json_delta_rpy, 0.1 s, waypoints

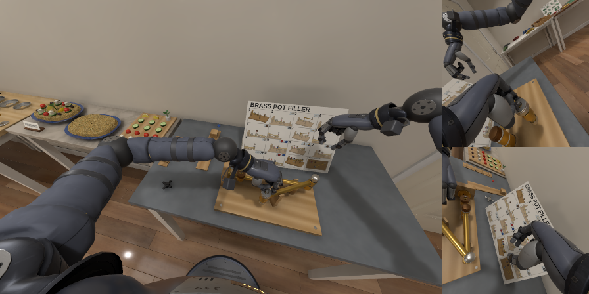R 539 -301 243, 0 0 -100, 70 71 0, 22, tips 15 29 124, 23 66 126, 7 65 125, -10 40 66, -22 39 60. L 377 -117 148, -9 -33 -94, -2 94 -33, 0, tips 21 -44 80, 16 -53 126, 6 -44 74, -10 -40 66, -22 -39 60. Base. Camera 128 11 611, 67 11 -73, 16 -99 0

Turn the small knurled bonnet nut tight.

{"right": {"position": {"x": 0.5, "y": 0.9, "z": -0.1}, "rotation": {"roll": -0.1, "pitch": 0.0, "yaw": -0.4}, "thumb": {"thumb_x": 0.0, "thumb_y": -0.4, "thumb_z": -0.1}, "index": {"index_x": 0.0, "index_y": 0.3, "index_z": 0.0}, "middle": {"middle_x": 0.2, "middle_y": 0.5, "middle_z": 0.3}, "ring": {"ring_x": 0.0, "ring_y": -0.1, "ring_z": 0.0}, "little": {"little_x": 0.1, "little_y": 0.1, "little_z": 0.0}}, "left": {"position": {"x": -12.5, "y": 8.9, "z": -1.1}, "rotation": {"roll": 0.0, "pitch": -0.2, "yaw": -0.8}, "thumb": {"thumb_x": 0.0, "thumb_y": -0.1, "thumb_z": -0.3}, "index": {"index_x": 0.0, "index_y": 2.0, "index_z": -1.0}, "middle": {"middle_x": 0.0, "middle_y": 0.1, "middle_z": 0.0}, "ring": {"ring_x": -0.2, "ring_y": -0.2, "ring_z": 0.0}, "little": {"little_x": -0.2, "little_y": -0.3, "little_z": -0.2}}, "base": {"forward": 0.2, "left": 0.0, "turn_left": 0.1}}
